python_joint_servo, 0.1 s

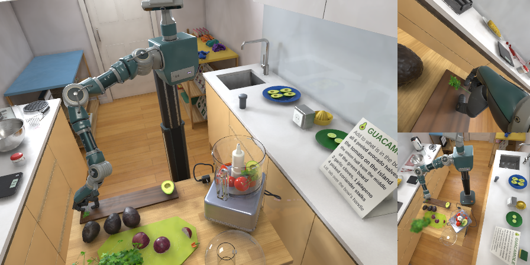R joints 55 78 -107 79 51 -60 138, 307 -619 -5, 0 0 -100, -32 -95 0, 12, tips 18 27 106, 18 66 107, 6 43 74, -10 41 66, -22 39 59. Torso joints 909. Base. Camera 1235 -526 886, -73 39 -56, 51 86 -7
arm.servo_j([0.960, 1.369, -1.875, 1.387, 0.896, -1.039, 2.408])
arm.gripper.move(0.012)
arm.move_thumb(0.018, 0.027, 0.106)
arm.move_index(0.018, 0.066, 0.107)
arm.move_middle(0.006, 0.043, 0.074)
arm.move_ring(-0.010, 0.041, 0.066)
arm.move_little(-0.022, 0.039, 0.059)
torso.move(0.909)
base.move(0.000, 0.000, 0.000)

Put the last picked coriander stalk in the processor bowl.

arm.servo_j([0.958, 1.366, -1.876, 1.384, 0.899, -1.036, 2.407])
arm.gripper.move(0.010)
arm.move_thumb(0.018, 0.030, 0.106)
arm.move_index(0.018, 0.064, 0.108)
arm.move_little(-0.021, 0.039, 0.059)
